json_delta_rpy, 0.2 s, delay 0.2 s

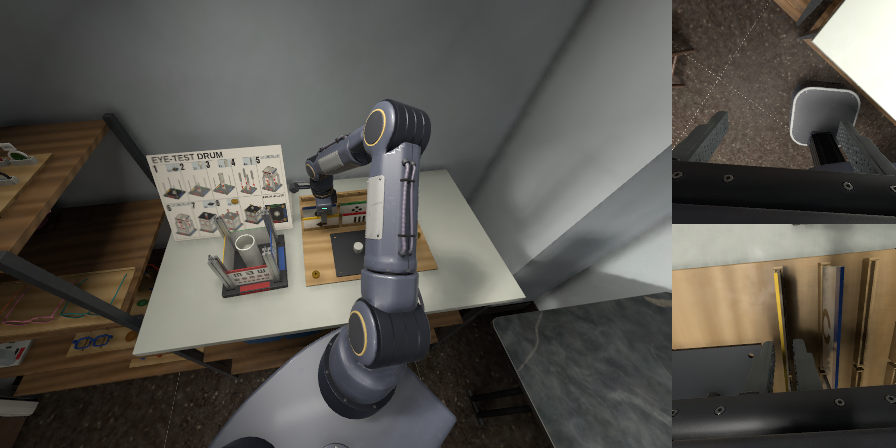R 478 -401 915, 0 0 -100, 83 -56 0, 18. L 423 331 1174, 0 0 -100, 0 -100 0, 110. Base. Head -42 52. Camera 29 -51 1601, 46 -41 -79, -67 -74 0

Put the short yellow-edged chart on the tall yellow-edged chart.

{"right": {"grip": 0.00}}
